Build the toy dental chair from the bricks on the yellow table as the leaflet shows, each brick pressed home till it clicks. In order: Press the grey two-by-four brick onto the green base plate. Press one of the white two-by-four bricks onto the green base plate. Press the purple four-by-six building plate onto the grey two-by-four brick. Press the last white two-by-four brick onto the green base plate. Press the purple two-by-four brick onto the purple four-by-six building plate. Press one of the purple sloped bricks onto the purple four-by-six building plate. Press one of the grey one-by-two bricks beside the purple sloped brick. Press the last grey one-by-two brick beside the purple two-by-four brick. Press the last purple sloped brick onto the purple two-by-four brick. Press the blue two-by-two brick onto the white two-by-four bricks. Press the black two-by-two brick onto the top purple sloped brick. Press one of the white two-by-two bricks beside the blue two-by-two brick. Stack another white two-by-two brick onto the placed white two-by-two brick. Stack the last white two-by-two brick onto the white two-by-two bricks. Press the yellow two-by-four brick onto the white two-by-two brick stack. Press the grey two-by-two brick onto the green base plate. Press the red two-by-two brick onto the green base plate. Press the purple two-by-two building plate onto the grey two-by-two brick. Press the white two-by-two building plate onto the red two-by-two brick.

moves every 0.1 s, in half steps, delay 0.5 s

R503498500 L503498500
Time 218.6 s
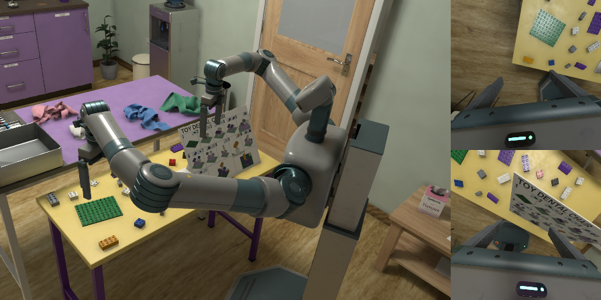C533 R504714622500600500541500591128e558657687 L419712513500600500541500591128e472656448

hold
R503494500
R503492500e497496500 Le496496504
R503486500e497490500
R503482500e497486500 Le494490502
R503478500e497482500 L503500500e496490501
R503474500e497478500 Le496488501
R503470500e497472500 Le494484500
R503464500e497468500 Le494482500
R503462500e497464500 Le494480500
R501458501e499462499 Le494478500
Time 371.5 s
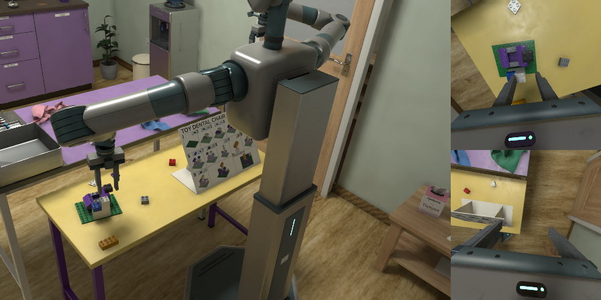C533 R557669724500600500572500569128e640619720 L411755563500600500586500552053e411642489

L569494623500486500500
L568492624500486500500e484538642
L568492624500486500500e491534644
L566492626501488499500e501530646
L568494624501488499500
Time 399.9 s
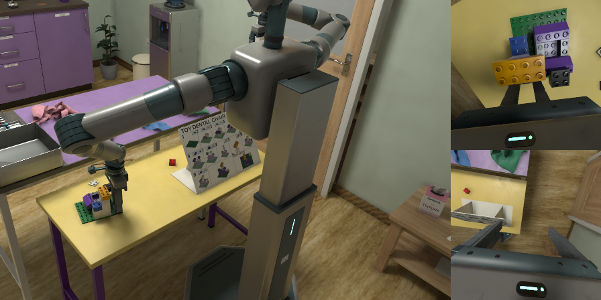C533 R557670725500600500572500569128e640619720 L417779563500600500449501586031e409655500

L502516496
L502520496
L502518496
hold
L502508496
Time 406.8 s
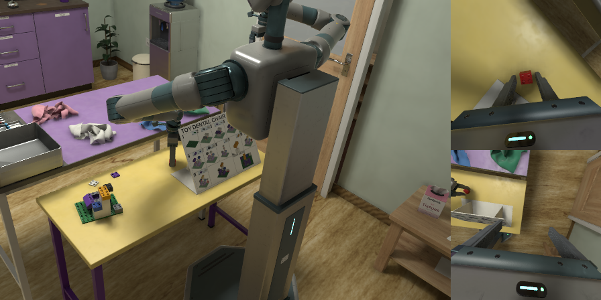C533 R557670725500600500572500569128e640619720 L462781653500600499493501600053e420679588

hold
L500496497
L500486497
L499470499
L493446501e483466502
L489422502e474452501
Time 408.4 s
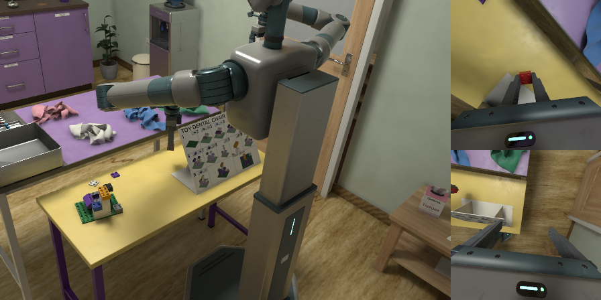C533 R557670725500600500572500569128e640619720 L459756651500600500492500600031e411665584

L422476382499486501500e478464364
L422476382497484500500e486460360
L422476382499484499500e495458362
L423476381500484500500
L423478381500486500500
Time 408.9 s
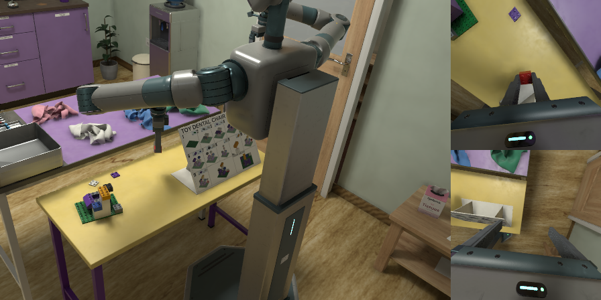C533 R557670725500600500572500569128e640619720 L446749630500600501483499599031e402659560

L423476381500486500500
L423476381499486501500
L422476382499486501500
L423478381499486501500
L423482381500484500500
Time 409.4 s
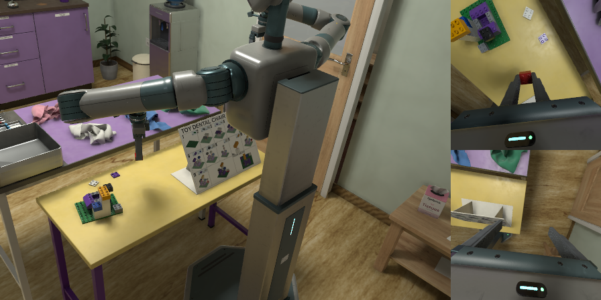C533 R557670725500600500572500569128e640619720 L429744605500600500472500596031e399650530

L423488381500484500500
L425494385500486500500
L431510395499488501500
L443530412499490501500
L456564429499490501500
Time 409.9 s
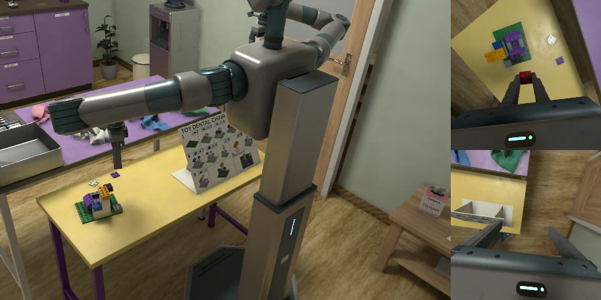C533 R557670724500600500572500569128e640619720 L413740581500600500463500593031e405642501

L464594444e497512505
L469616453500494500500e487522522
L474624459501496501500e481532536
L482624468501496501500
L487616477
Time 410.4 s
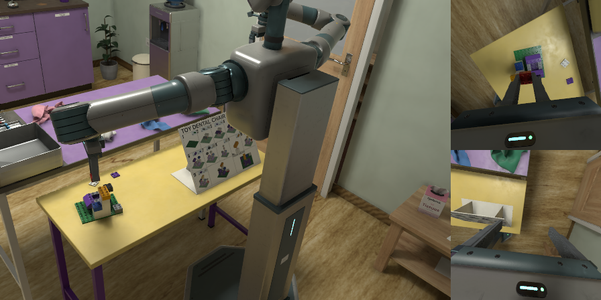C533 R557669724500600500572500569128e640619720 L397740558500600500454500589031e414636483

L494590487500498503500
L498562491
L500532497
hold
hold
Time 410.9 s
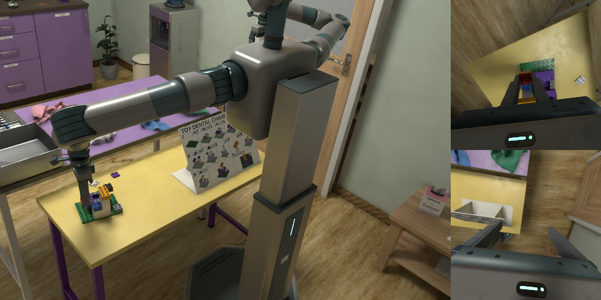C533 R557670724500600500572500569128e640619720 L390764548501600500450500586031e412641487

hold
hold
hold
L501498501
L503498503
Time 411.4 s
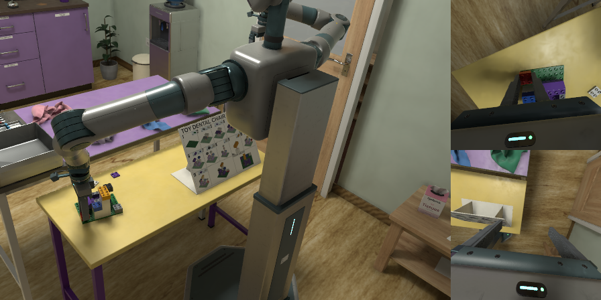C533 R557670724500600500572500569128e640619720 L389777546500600500449500586031e410647492

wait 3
L501508499
L501516499
L500510497
L500498494
L502500496
L503502497
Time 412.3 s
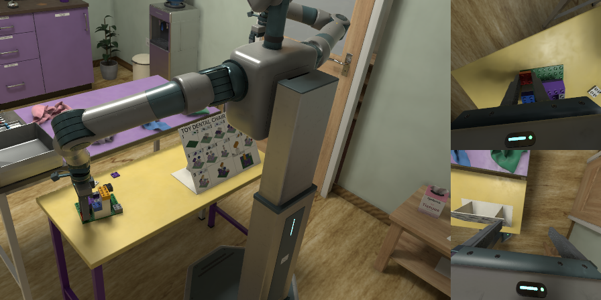C533 R557670724500600500572500569128e640619720 L390777547500600500449500586031e410647492

L503500503
L502498506
L499500501
L498500494
L502500493
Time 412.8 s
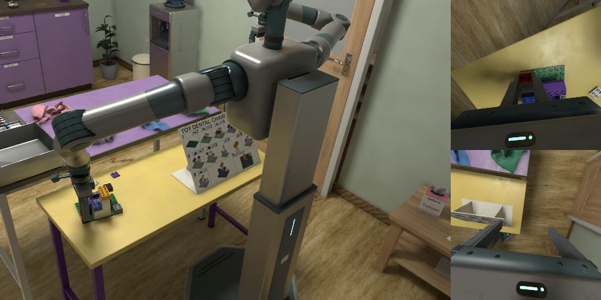C533 R557670725500600500572500569128e640619720 L390778546500600500449500586031e410648493

L507498496500500500500
L505500503
L500500506
L498506504
L500512500
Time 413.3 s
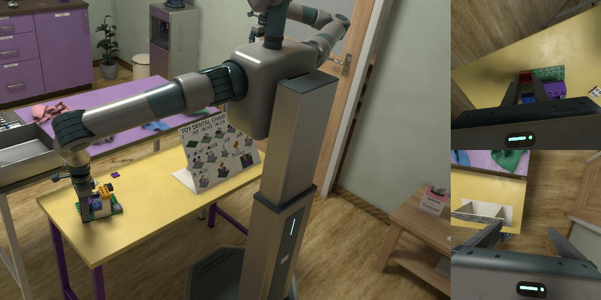C533 R557670724500600500572500569128e640619720 L389779547500600500449500586031e410648493

L500518497
L500520497
L500516497
hold
L500508497
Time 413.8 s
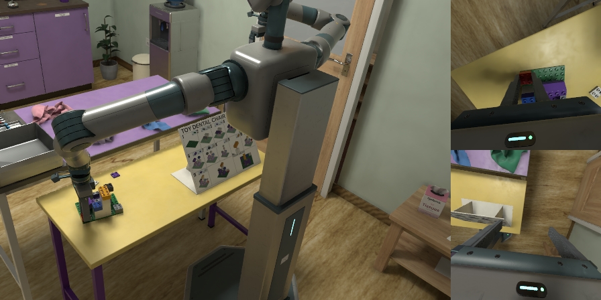C533 R557669724500600500572500569128e640619720 L390779547500600500449500586031e410648493

L500502497
hold
L501500499
hold
hold
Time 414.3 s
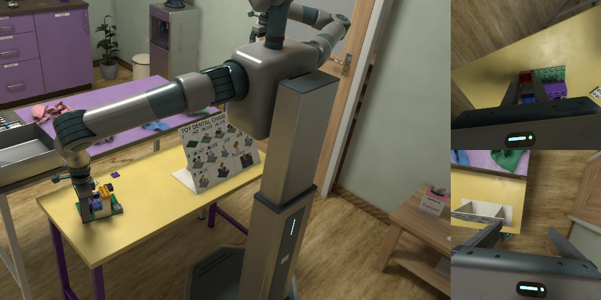C533 R558670725500600500572500569128e640619720 L390779547500600500449500586031e410649494

L501500499500500500510
hold
hold
hold
L501496499
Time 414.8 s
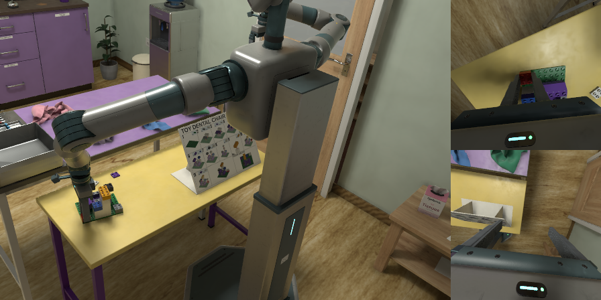C533 R557670724500600500572500569128e640619720 L390779547500600500449500586031e410649493

L501486499
L500468500
L497438505
L495414515
L486408542500498500500
L479418570500496500512e485480522
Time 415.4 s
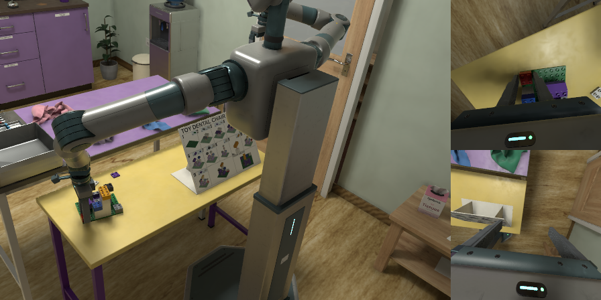C533 R557669724500600500572500569128e640619720 L390780547500600500449500586041e410649493

L473444599500494500500
L473468620500492500500
L479492633500492500500
L489506638500492500500
L503516639500490500500e465536620
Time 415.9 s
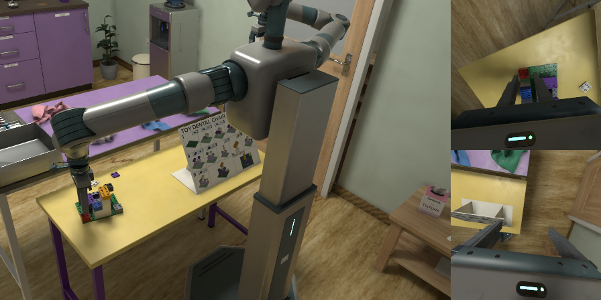C533 R557669724500600500572500569128e640619720 L388767549500600500449500586041e411644489

L514518640500490500500e470534623
L526518638500490500500e477532622
L537518635501492501500e484534618
L549518630501492501500e492534614
L558524622501492501500e498538612
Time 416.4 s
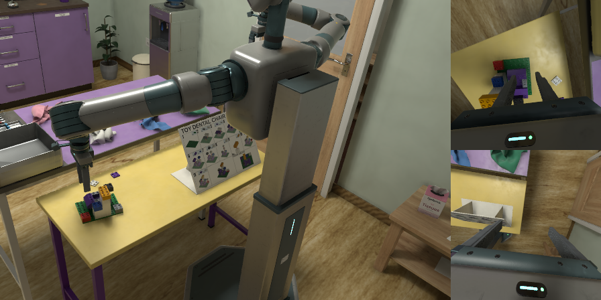C533 R557670725500600500572500569128e640619720 L384761574500600500445500583053e404647505

L560536607501492501500e505544605
L557550588e512548591
L544548562500496500500e514544570
L532538539e513534548
L517520519e507516529
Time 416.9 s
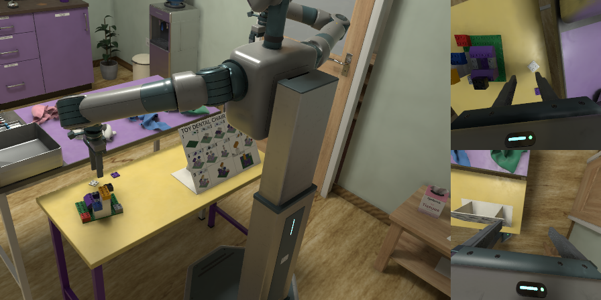C533 R557670725500600500572500569128e640619720 L389765603500600500439500579053e400654530

hold
hold
hold
hold
hold
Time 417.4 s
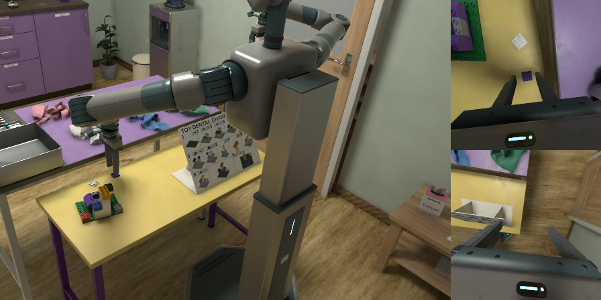C533 R557670725500600500572500569128e640619720 L400774621500600499436501577053e401662548

L500500497
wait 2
L501516499501498501500
L503532500501496501500
L503542500
L501536501
L501524499500498500500
hold
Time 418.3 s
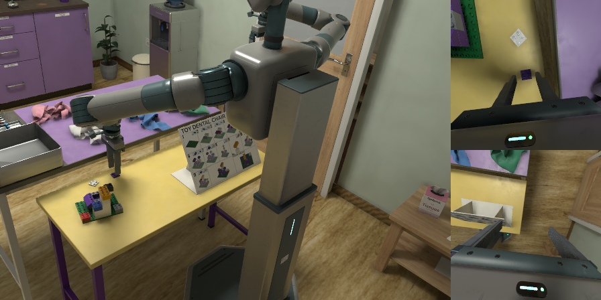C533 R557670725500600500572500569128e640619720 L401776622500600500436501576053e402663549

hold
hold
L501498499501500499460
L501498499501500499460
L500500497500500500465
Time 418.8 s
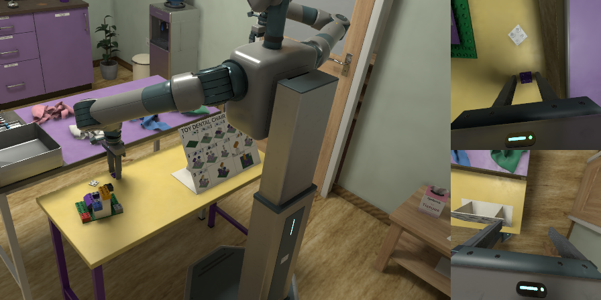C533 R557670725500600500572500569128e640619720 L401783622500600500434500575053e403667551

L500500497
L500496497
L503486497
L509474495
L529466488500502500500
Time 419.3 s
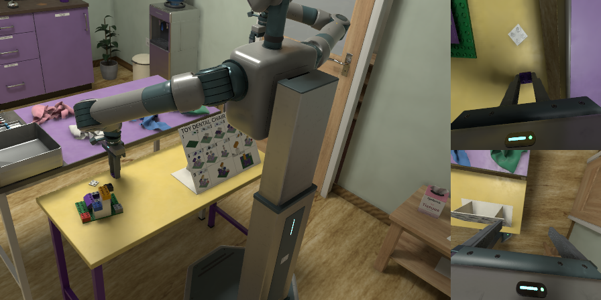C533 R557670725500600500572500569128e640619720 L401783622500600500434500575031e404668551

L555466475500504500500e492480475
L586470461500506500500e494484466
L607476445500508500500e495490459
L612480427500508497500e499496448
L606482411500510497500e500496436
L588482395500512497500e502492424
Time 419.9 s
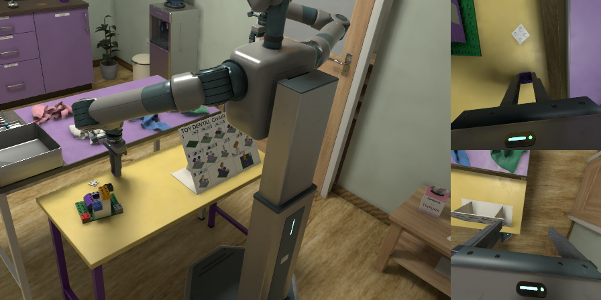C533 R557670725500600500572500569128e640619720 L403779621500600500434500575031e403666549

L568484381499512499500e504486408
L536482369499512499500e508476394
L508484364499512499500e510462384
L477484365500510500500e514452378
L457486373500510500500e520448381
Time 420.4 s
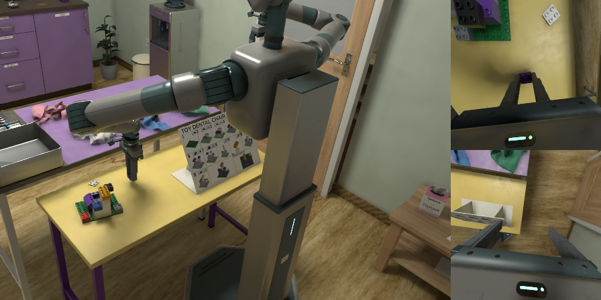C533 R557670725500600500572500569128e640619720 L424774608500600501439499579031e402664539

L445498383500508500500e522452398
L442512402500508500500
L452520425
L465518451
L482512473
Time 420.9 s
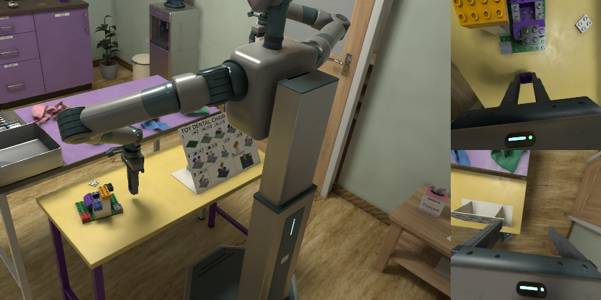C533 R557670724500600500572500569128e640619720 L428771580500600500446500584031e403658516

hold
L499500496
hold
hold
L501510499
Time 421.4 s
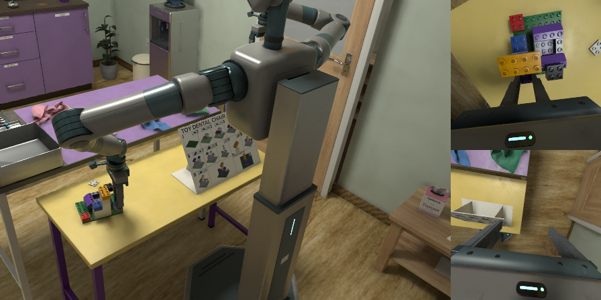C533 R557669724500600500572500569128e640619720 L418774563500600501450500586031e407651500

L501518499
L500512497
L499498496
L502500496
L503502497
L503502503
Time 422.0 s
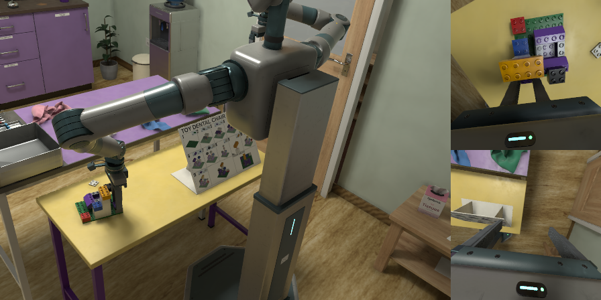C533 R557670724500600500572500569128e640619720 L417775563500600500450500586031e408651499

L501502504
L499502501
L496502496
L502500493
L507498496
L504500502
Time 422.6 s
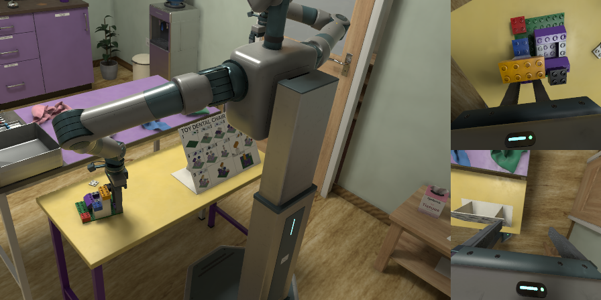C533 R557670724500600500572500569128e640619720 L417775562500600500450500586031e408651499

L498500504
L497506503
L499512501500502500500
L499518499
L499520499
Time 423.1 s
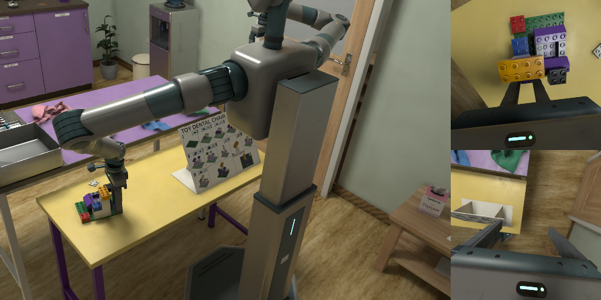C533 R557670725500600500572500569128e640619720 L417776562500600500450500586031e408652499

hold
L499516499500500500500
L499510499
L499502499
hold
